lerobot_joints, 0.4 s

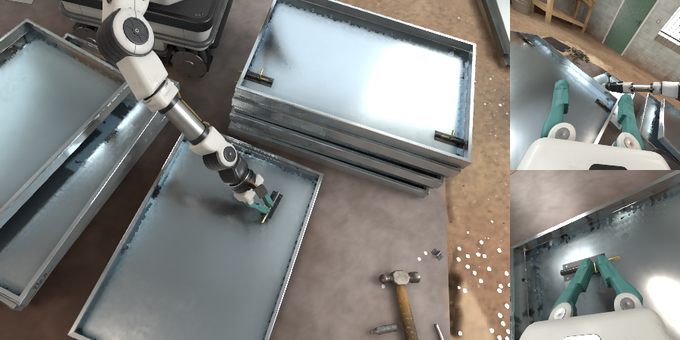R joints 83 102 50 65 -3 -2 100, 472 -580 59, 71 -24 -66, -33 -95 0, 3. L joints -54 47 -36 130 -37 -94 -143, 418 -82 345, 40 -91 -7, -89 -41 20, 72. Torso joints 17. Camera 418 -914 941, 1 44 -90, 97 20 10
{"right_j1.pos": 83.2, "right_j2.pos": 102.0, "right_j3.pos": 49.7, "right_j4.pos": 64.8, "right_j5.pos": -2.5, "right_j6.pos": -1.9, "right_j7.pos": 100.5, "right_grip.pos": 4, "left_j1.pos": -53.8, "left_j2.pos": 46.9, "left_j3.pos": -36.3, "left_j4.pos": 129.9, "left_j5.pos": -36.8, "left_j6.pos": -94.5, "left_j7.pos": -142.9, "left_grip.pos": 100, "t1.pos": 16.8}

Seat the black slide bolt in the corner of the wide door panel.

{"right_j1.pos": 76.6, "right_j2.pos": 103.9, "right_j3.pos": 50.5, "right_j4.pos": 65.8, "right_j5.pos": -2.8, "right_j6.pos": -2.4, "right_j7.pos": 98.1, "right_grip.pos": 0, "left_j1.pos": -53.7, "left_j2.pos": 46.9, "left_j3.pos": -36.3, "left_j4.pos": 129.9, "left_j5.pos": -36.8, "left_j6.pos": -94.5, "left_j7.pos": -142.9, "left_grip.pos": 100, "t1.pos": 16.8}
